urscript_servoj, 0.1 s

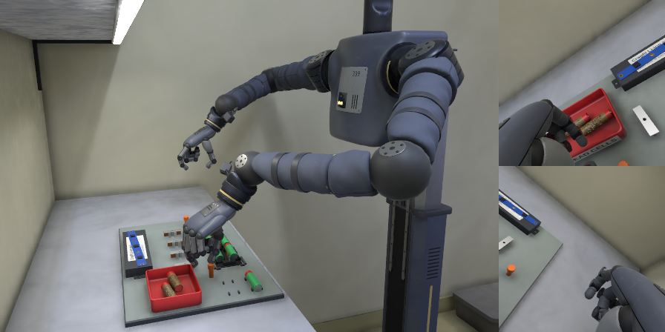R joints 54 82 -73 126 44 -54 58, 460 -356 154, 0 0 -100, 100 -1 0, 37, tips 15 11 113, 15 83 114, 7 44 74, -10 40 66, -21 39 60. L joints 54 40 -79 104 26 -70 77, 552 130 74, 1 -5 -100, -100 -9 0, 10, tips 15 -29 124, 15 -64 125, 6 -43 74, -10 -40 66, -21 -39 59. Torso joints 794. Base. Camera 716 955 477, -30 -92 -23, -95 31 -1
servoj([0.9443, 1.4396, -1.2686, 2.1909, 0.7621, -0.9488, 1.0054]) # right
rq_move(157) # right
set_thumb([0.015, 0.011, 0.113]) # right
set_index([0.015, 0.083, 0.114]) # right
set_middle([0.007, 0.044, 0.074]) # right
set_ring([-0.010, 0.040, 0.066]) # right
set_little([-0.021, 0.039, 0.060]) # right
servoj([0.9503, 0.7055, -1.3749, 1.8189, 0.4521, -1.2139, 1.3442]) # left
rq_move(229) # left
set_thumb([0.015, -0.029, 0.124]) # left
set_index([0.015, -0.064, 0.125]) # left
set_middle([0.006, -0.043, 0.074]) # left
set_ring([-0.010, -0.040, 0.066]) # left
set_little([-0.021, -0.039, 0.059]) # left
set_torso([0.794])
set_base([0.000, 0.000, 0.0000])

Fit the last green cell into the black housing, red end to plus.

servoj([0.9452, 1.4403, -1.2680, 2.1904, 0.7642, -0.9491, 1.0036]) # right
rq_move(155) # right
set_index([0.015, 0.082, 0.113]) # right
set_little([-0.021, 0.039, 0.059]) # right
servoj([0.9179, 0.8062, -1.4208, 1.9851, 0.4018, -1.2392, 1.3807]) # left
rq_move(222) # left
set_thumb([0.015, -0.027, 0.124]) # left
set_index([0.015, -0.066, 0.125]) # left
set_ring([-0.010, -0.040, 0.067]) # left
set_little([-0.021, -0.039, 0.060]) # left
set_base([0.000, 0.000, 0.0003])
